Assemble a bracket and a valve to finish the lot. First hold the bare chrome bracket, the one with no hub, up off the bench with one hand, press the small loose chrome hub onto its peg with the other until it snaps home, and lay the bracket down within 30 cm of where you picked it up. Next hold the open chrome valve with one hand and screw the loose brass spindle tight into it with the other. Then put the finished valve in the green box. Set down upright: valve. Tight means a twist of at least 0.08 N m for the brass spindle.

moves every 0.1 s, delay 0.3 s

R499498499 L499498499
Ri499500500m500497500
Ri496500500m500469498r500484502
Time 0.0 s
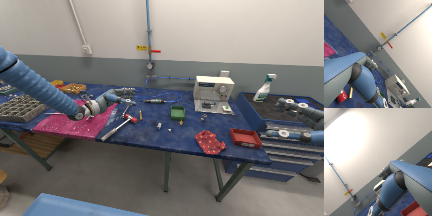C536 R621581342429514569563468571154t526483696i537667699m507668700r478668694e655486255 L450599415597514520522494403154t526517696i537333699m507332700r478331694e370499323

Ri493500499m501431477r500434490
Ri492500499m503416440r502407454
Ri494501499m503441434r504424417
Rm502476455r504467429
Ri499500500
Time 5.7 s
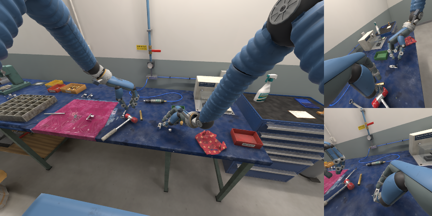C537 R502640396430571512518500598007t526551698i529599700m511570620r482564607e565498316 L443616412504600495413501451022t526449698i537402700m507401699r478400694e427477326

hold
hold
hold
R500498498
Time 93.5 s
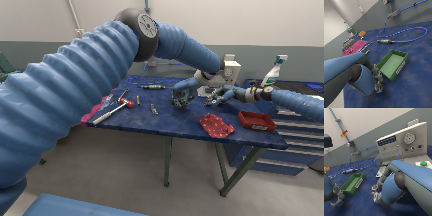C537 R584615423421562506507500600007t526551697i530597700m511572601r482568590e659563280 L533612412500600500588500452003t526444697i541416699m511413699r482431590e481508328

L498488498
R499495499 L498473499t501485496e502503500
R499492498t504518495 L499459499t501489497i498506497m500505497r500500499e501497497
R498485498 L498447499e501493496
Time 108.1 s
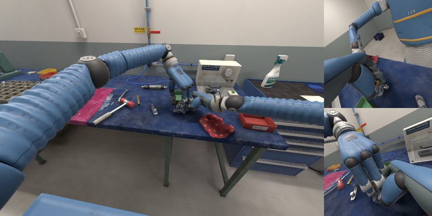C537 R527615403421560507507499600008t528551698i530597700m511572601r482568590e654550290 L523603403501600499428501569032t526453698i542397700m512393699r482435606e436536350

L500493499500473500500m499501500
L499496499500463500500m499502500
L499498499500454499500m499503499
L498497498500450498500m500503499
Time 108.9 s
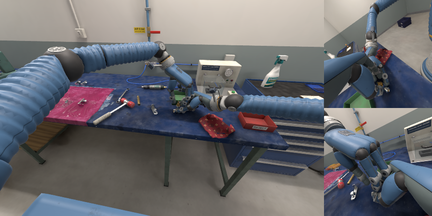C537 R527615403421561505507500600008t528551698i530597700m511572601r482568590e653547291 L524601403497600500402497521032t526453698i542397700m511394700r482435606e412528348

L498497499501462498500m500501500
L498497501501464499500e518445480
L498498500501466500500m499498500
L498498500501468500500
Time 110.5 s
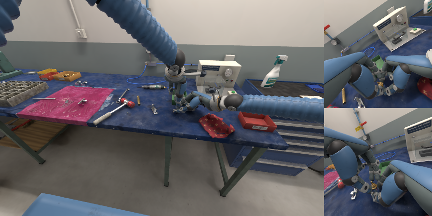C537 R527615403421562505507500600008t528551698i530597700m511572601r482568590e652547292 L524600404502600499501499400030t526453698i542397700m511397699r482435606e452469315

L501500495499436502500e565559515
L502500494499439502500e550569527
L502501494498442501500e535580538
L501502494498449501500e523583541
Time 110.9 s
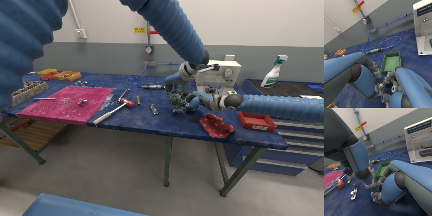C537 R526615403421562505507500600008t528551698i530597700m511572601r482568590e652547292 L523599405502600501565499424030t526453698i542397700m511397699r482435606e472478314

L499505494498458501500e518577534
L498508494498467500500
L498511495499473500500
L499511495499479500500
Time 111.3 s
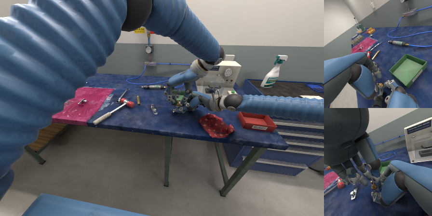C537 R526615403421562505507500600008t528551698i530597700m511572601r482568590e652548291 L524599404500600502597500477030t526453698i542397700m511397699r482435606e481498324

L499508495499486500500
hold
hold
hold
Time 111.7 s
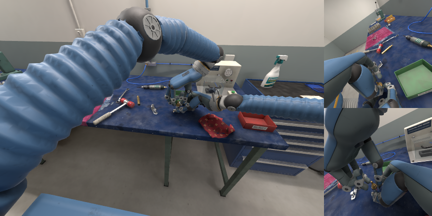C537 R526615403421562505507500600008t528551698i530597700m511572601r482568590e652548291 L524602404499600501600501507030t526453698i542397700m511397699r482435606e485511327

hold
hold
hold
Lt500496500i500503500m500502500
Lt500493500i500506500m500505500
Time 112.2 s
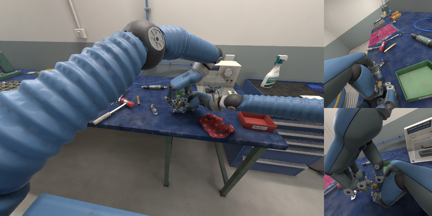C537 R526615403421562505507500600008t528551698i530597700m511572601r482568590e652548291 L524603403499600500599501511030t526453698i542397700m511397699r482435606e485512327

hold
Lt500494500i500506500m501505500
Lt500494500i500506500m501505500
Lt500499499i500506500m500505500
Li500506500m500505500
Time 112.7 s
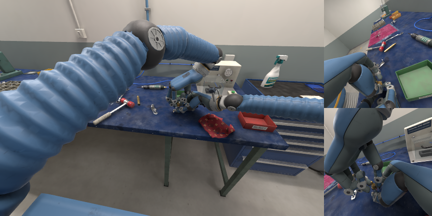C537 R526615403421562505507500600008t528551698i530597700m511572601r482568590e652547291 L524603403499600500599500510018t526446699i542403700m511402699r482435606e485512328

Li500506500m500505500
Li500506500m500505500
Li499501499m500505500
Li499503499m500501500
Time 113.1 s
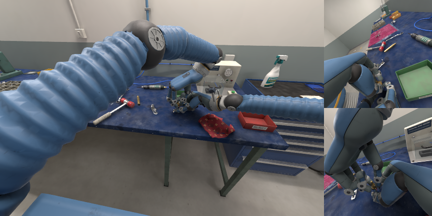C537 R526615403421562505507500600008t528551698i530597700m511572601r482568590e652548291 L524603403499600500599501510010t526446698i542411700m511409700r482435606e485513328

Lt501492498i499505498m500502498r500500498
Lt501488497i499507498m499504497r500500495
Lt501488497
Lr500500495
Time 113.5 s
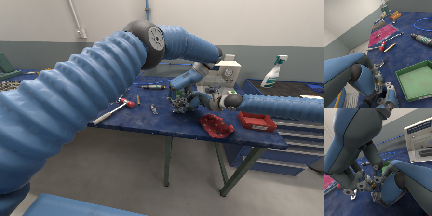C537 R526615403421562505507500600008t528551698i530597700m511572601r482568590e652547291 L524603403499600500599501511008t526446698i542413700m511411700r482435606e485512328

Li498507498m500503499r500500495
Lt501489497r500499495
Li498508498r500499496
L498499498t502488497m500504499r500499496
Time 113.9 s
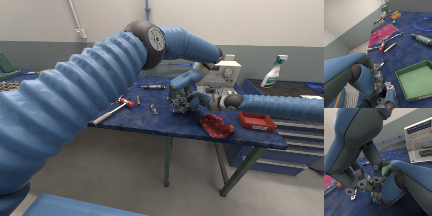C537 R526615403421562505507500600008t528551698i530597700m511572601r482568590e652548291 L524603403499600500599501511005t526444697i542414700m511413698r482435599e485513327

Rt501518495 Lr500499496
Lt502487496i498508497m500505498r500499496
L498499498500501499500t502486496r500498497
L498499498500507499500t502485496i498509497
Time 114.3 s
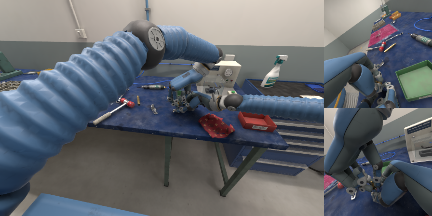C537 R526615403421562505507500600008t528551698i530597700m511572601r482568590e652548291 L524603403499600500599501511004t526444698i542415700m511413699r482434593e485513327

L498499499500516499500t502487496i498508497r500498499
L498499499500528500500i498507497m500504498e487471495
L498500499500538500500t502486496i498508497m499505498
L498499499500546500500t503484496i498508497e465458499
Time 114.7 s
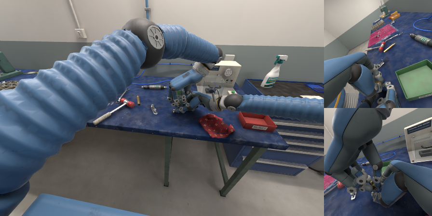C537 R526615403421562505507500600008t527551698i530597700m511572601r482568590e652547291 L524603403500600500600500505004t526444698i542415700m511413699r482431590e484510327

L499499499500551500500t503483495i498509497m500505498e456458500
L499499498500554499500m500505498
L500499498500556499500t503484495e448463500
L500499498500557499500e449465497
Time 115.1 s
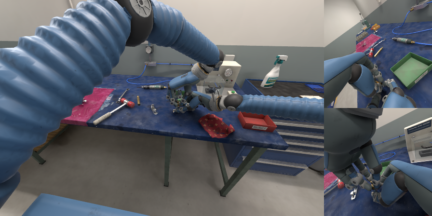C537 R526615404421562505507500600008t528551698i530597700m511572601r482568590e652547292 L523603404499600500592501461003t525444698i542415700m511414699r482431590e475494325

L500500498500557499500
L499499498499556499500
L499500498499556499500e436488509
L499500498499556499500
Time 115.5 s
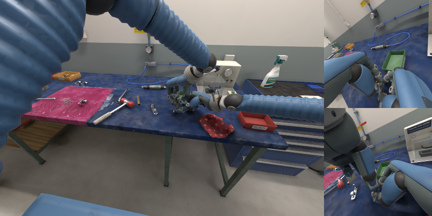C537 R526615404421562505507500600008t527551698i530597700m511572601r482568590e652547292 L524603404499600501552501415003t526444698i542416700m511414699r482431590e459480323

L499500498500556498500e426509520
L499500498500553498500
L498500498500548498500
L499500499499542498500e441534525
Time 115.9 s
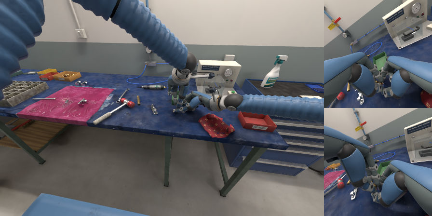C537 R527615404421562505507500600008t527551698i530597700m511572601r482568590e652547292 L524603404498600500493500400003t526443698i542416700m511413699r482431590e439476325

L499500499499538498500
L498500500499535498500
L498500500499533498500
L498500500499532498500e457562528
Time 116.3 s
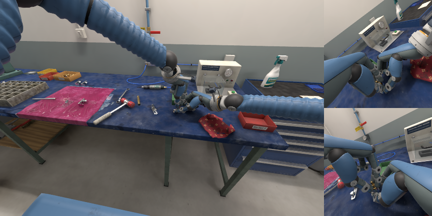C537 R527615403421562505507500600008t527551698i530597700m511572601r482568590e653547291 L525603403498600501446499416003t526443698i542415700m511413699r482431590e420483331

L498500500499532498500
L498500500498533498500
L497500500498534498500
L498500500498535498500
